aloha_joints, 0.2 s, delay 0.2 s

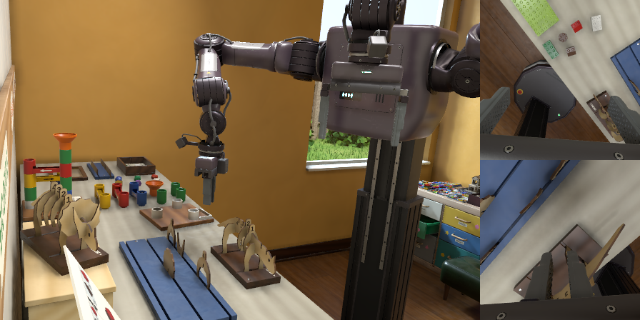R joints 99 67 -121 120 -68 -8 21, 368 -289 165, -1 0 -100, -87 -49 0, 16. L joints 150 28 -137 113 -59 42 -165, 442 158 413, 0 0 -100, 50 -87 0, 110. Torso joints 792. Camera 1110 506 512, -71 -67 -21, -69 72 7
[2.620, 0.484, -2.389, 1.979, -1.029, 0.734, -2.879, 1.00, 1.725, 1.176, -2.118, 2.094, -1.189, -0.142, 0.366, 0.14, 0.792]

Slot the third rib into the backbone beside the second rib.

[2.617, 0.484, -2.390, 1.979, -1.027, 0.731, -2.878, 1.00, 1.708, 1.258, -2.135, 1.930, -1.146, -0.106, 0.441, 0.14, 0.793]
